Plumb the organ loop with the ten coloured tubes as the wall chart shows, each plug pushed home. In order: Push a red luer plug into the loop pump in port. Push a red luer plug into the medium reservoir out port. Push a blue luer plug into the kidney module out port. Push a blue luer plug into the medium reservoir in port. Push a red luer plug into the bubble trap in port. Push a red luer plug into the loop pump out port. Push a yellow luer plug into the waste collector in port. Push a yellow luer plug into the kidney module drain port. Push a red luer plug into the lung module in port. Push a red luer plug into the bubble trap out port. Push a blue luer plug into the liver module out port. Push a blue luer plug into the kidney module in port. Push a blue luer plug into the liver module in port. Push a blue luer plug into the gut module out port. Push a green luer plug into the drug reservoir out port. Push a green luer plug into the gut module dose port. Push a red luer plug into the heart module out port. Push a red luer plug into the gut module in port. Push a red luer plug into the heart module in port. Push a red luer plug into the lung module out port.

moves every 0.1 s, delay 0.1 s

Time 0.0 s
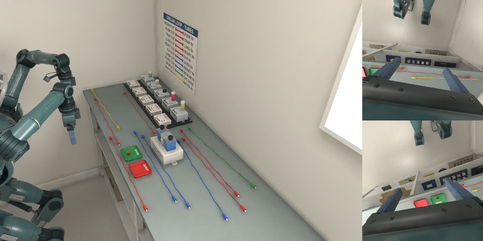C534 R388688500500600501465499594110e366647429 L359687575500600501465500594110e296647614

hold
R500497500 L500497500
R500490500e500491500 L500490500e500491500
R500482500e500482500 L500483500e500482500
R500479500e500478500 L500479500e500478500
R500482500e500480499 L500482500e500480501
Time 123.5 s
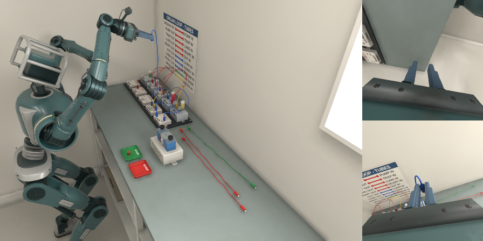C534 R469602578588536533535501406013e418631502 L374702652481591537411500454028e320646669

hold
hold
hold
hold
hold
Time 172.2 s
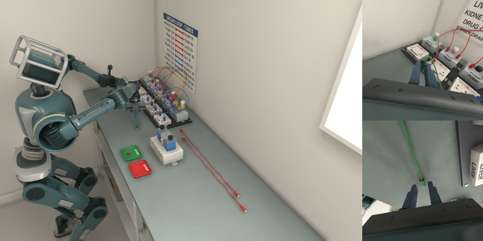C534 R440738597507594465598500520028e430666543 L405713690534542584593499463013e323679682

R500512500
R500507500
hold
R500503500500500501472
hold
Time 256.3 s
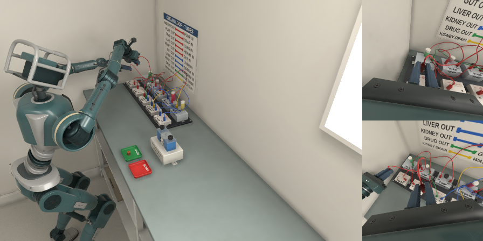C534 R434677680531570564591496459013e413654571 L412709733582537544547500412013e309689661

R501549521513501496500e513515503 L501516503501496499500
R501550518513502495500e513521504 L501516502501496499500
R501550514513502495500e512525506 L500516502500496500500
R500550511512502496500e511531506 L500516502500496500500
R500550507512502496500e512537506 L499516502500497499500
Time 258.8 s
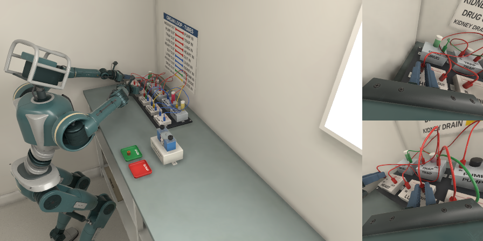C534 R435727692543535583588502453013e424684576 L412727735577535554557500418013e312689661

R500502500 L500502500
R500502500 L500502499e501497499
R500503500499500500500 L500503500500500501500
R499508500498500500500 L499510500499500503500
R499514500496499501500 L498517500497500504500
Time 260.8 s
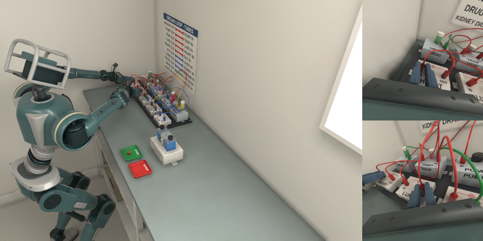C534 R435730692543535583589501454013e424686576 L412730735577536554557500418013e313690661

R500498500
hold
R500502499 L499502499
R497499495e502492499 L496500496499500500500e492504501
R495497491 L492497494
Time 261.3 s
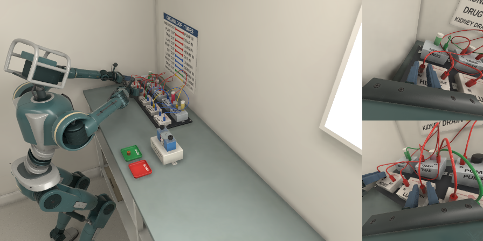C534 R435729692543535583589501454021e424686576 L412729735577534554557500418021e313689661

R495496489 L490496493
R495495489 L490495493
R492489486 L486490491
R487477479 L480478487
R486465476499500500507 L477467485501500500507
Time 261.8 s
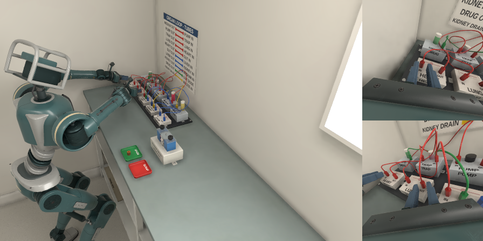C534 R431726686543534583589501454021e428679573 L406726731577535554558500418021e302694661

R486459480e505464486 L480460486e471481496
R486458484e500465487 L483459488e477478496
R484457486e497468487 L483458490499500501500
R481458487e495471488 L482459490
R477460487e492473490 L480460489
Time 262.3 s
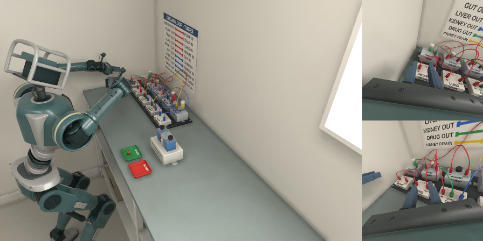C534 R423704675543535583589501454028e430661565 L395705724576535554558500419028e286685659

R476469488e491478493 L480467490
R478481491 L482479492
R485492495 L488490495
R493498499 L495497498
R499500500
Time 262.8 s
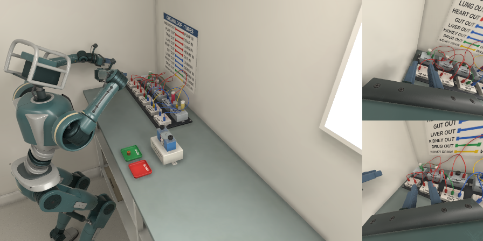C534 R412690669543535583589501454028e426651562 L385690719576535554558500418028e277681656

hold
hold
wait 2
R500501501 L500501501
hold
hold
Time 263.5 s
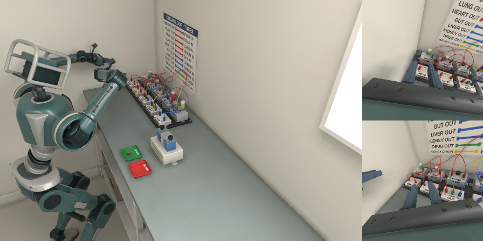C534 R412690669543535583589501454028e426651562 L385690719576535554558500418028e277681656

hold
hold
hold
hold
hold
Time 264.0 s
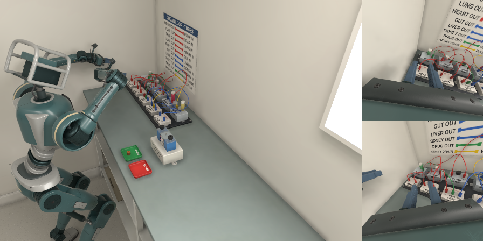C534 R411690669543535583589501454028e426651562 L385690719576535554558500418028e277681656

hold
hold
hold
hold
hold
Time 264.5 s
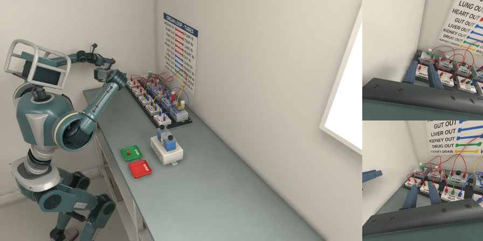C534 R411690669543535583589501454028e426651562 L385690719576535554558500418028e277681656

done
